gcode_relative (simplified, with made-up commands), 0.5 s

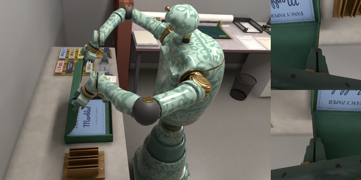R 572 -184 1089, 52 11 -85, -28 96 -5, 2. L 569 166 1090, 51 -11 -86, 30 95 5, 2. Base. Camera 436 915 1823, -14 -76 -63, -99 11 9

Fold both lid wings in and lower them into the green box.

T1 G91 G1 X-19.8 Y9.1 Z-8.8 A4.5 B-4.5 C-17.3 S0.3
T2 G91 G1 X-19.8 Y-8.8 Z-10.0 A-4.5 B-4.4 C16.6 S0.0
